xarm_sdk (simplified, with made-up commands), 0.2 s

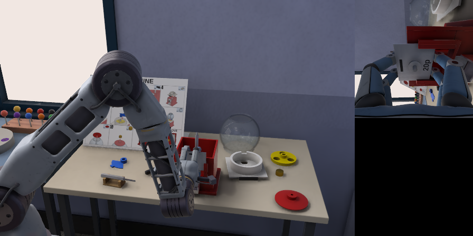R 700 -414 126, 100 -1 -3, -3 -4 -100, 45, tips 18 -31 145, 18 30 145, -18 29 145, -18 -26 145. Base. Camera -302 -575 728, 89 19 -41, 20 -98 -1
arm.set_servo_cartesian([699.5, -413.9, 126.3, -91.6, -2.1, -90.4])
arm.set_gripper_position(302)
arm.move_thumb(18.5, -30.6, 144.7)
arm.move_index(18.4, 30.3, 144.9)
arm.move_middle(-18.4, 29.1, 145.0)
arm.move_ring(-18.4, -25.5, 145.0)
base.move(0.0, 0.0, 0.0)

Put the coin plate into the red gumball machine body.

arm.set_servo_cartesian([699.4, -414.0, 126.7, -91.6, -2.1, -90.3])
arm.set_gripper_position(204)
arm.move_thumb(18.4, -21.5, 142.7)
arm.move_index(18.4, 18.3, 142.9)
arm.move_middle(-18.4, 18.1, 143.0)
arm.move_ring(-18.4, -17.5, 143.0)
